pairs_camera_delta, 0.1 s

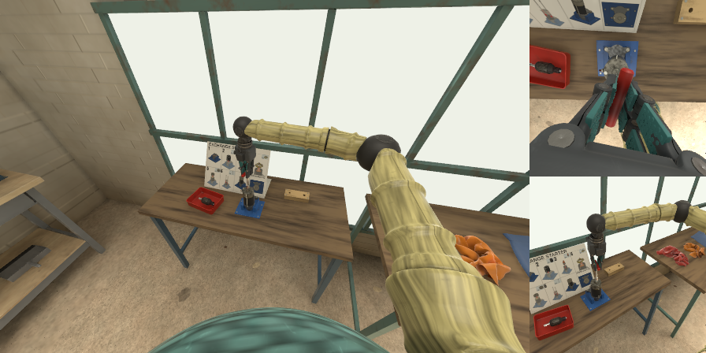R -86 -21 862, -1 77 64, 87 32 -37, 14. Camera 824, 0 -76 -64

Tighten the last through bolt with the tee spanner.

position x=-21 y=-1 z=+1 rotation rx=+0.3 ry=-4.7 rz=-4.0 grip=-14
